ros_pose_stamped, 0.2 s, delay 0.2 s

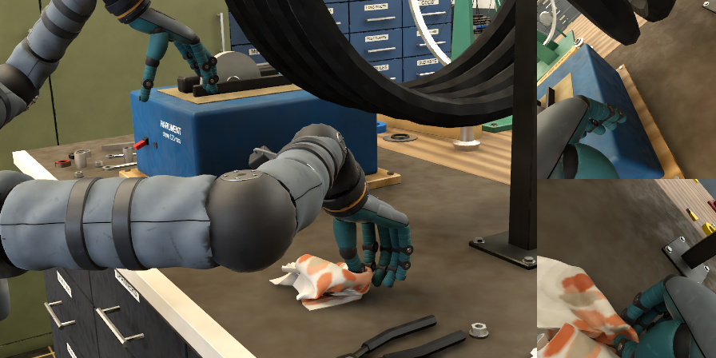R 541 -129 26, 2 0 -100, 93 37 2, 1, tips 16 45 121, 21 61 126, 4 60 125, -14 61 123, -30 63 112. L 456 253 238, 0 0 -100, -100 0 0, 96, tips 15 12 123, 21 -106 124, 4 -106 125, -13 -107 122, -28 -104 102. Camera 15 -897 420, 44 86 -27, 88 -47 -5
right_pose: {position: {x: 0.5408, y: -0.1288, z: 0.0255}, orientation: {x: 0.559, y: 0.829, z: 0.007, w: 0.006}}
right_gripper: {position: 0.0010}
right_thumb: {thumb_x: 0.0160, thumb_y: 0.0448, thumb_z: 0.1209}
right_index: {index_x: 0.0206, index_y: 0.0611, index_z: 0.1257}
right_middle: {middle_x: 0.0038, middle_y: 0.0605, middle_z: 0.1248}
right_ring: {ring_x: -0.0136, ring_y: 0.0611, ring_z: 0.1230}
right_little: {little_x: -0.0301, little_y: 0.0627, little_z: 0.1117}
left_pose: {position: {x: 0.4556, y: 0.2532, z: 0.2376}, orientation: {x: 0.707, y: -0.707, z: -0.001, w: 0.000}}
left_gripper: {position: 0.0960}
left_thumb: {thumb_x: 0.0150, thumb_y: 0.0120, thumb_z: 0.1231}
left_index: {index_x: 0.0211, index_y: -0.1056, index_z: 0.1242}
left_middle: {middle_x: 0.0040, middle_y: -0.1062, middle_z: 0.1253}
left_ring: {ring_x: -0.0126, ring_y: -0.1069, ring_z: 0.1215}
left_little: {little_x: -0.0281, little_y: -0.1044, little_z: 0.1022}

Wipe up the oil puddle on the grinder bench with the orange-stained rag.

right_pose: {position: {x: 0.5407, y: -0.1293, z: 0.0439}, orientation: {x: 0.559, y: 0.829, z: 0.007, w: 0.007}}
right_gripper: {position: 0.0637}
right_thumb: {thumb_x: 0.0152, thumb_y: 0.0081, thumb_z: 0.1247}
right_index: {index_x: 0.0214, index_y: 0.0861, index_z: 0.1257}
right_middle: {middle_x: 0.0037, middle_y: 0.0857, middle_z: 0.1253}
right_ring: {ring_x: -0.0122, ring_y: 0.0860, ring_z: 0.1215}
right_little: {little_x: -0.0274, little_y: 0.0878, little_z: 0.1089}
left_pose: {position: {x: 0.4556, y: 0.2532, z: 0.2376}, orientation: {x: 0.708, y: -0.707, z: -0.001, w: 0.001}}
